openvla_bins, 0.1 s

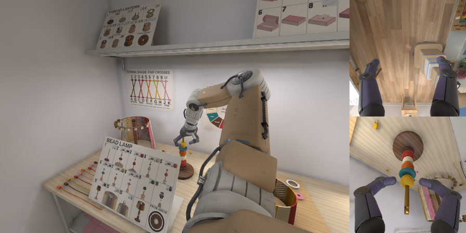R 56 157 758, -13 76 63, -94 11 -33, 45, tips 0 -31 130, 0 31 130. L -518 372 -170, 0 95 33, 36 -30 88, 126, tips 0 75 146, 0 -74 147. Base. Head -69 19. Camera 593, 0 -95 -33

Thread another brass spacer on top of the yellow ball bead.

129 127 122 128 128 128 92 128 128 128 128 128 128 128 128 128 128 128 128 255 128 128 128 128 128 128 128 128 128 128 128
